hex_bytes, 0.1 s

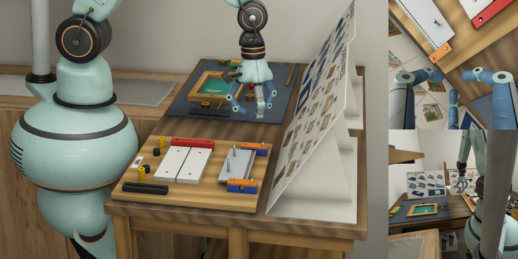R 132 666 1497, 2 99 -12, -16 12 98, 37, tips 0 -27 133, 23 13 133, -23 14 133. Base. Camera 766, -1 42 91, 100 3 0

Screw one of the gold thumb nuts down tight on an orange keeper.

7EA8427E48057EE76EBD1800800800800800800800800800800800800
